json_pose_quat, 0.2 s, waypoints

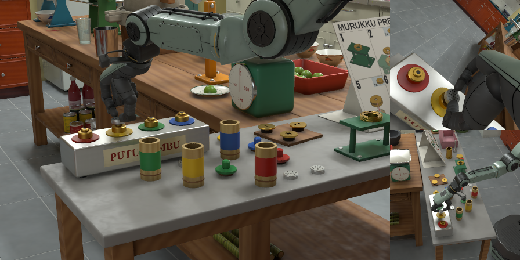R 831 -91 101, 2 -5 -100, 96 -28 3, 12, tips 23 34 129, 23 76 131, 8 54 76, -14 51 67. Camera -219 866 520, 62 -72 -30, -76 -65 -2
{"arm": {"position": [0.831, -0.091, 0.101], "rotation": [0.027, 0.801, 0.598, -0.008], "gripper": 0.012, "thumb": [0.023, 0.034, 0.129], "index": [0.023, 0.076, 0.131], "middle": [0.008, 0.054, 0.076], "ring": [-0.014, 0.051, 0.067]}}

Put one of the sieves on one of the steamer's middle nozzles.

{"arm": {"position": [0.831, -0.091, 0.094], "gripper": 0.000, "thumb": [0.023, 0.041, 0.126], "index": [0.025, 0.069, 0.127]}}
